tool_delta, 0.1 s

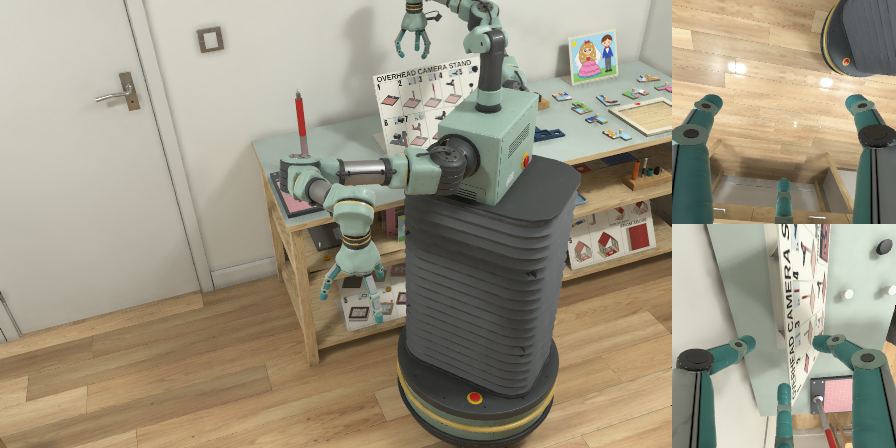R 221 891 2237, 0 100 -1, -32 -1 -95, 73, tips 0 -44 147, 39 22 146, -38 23 146. L -15 965 1043, 0 100 0, 56 0 83, 142, tips 0 82 147, 71 -41 147, -71 -41 147. Base. Camera 1216, -4 59 80, 100 7 0

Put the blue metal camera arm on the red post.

R502500499500500500501t500500500i501500500m500500500 L499500500500500500500 B498496466
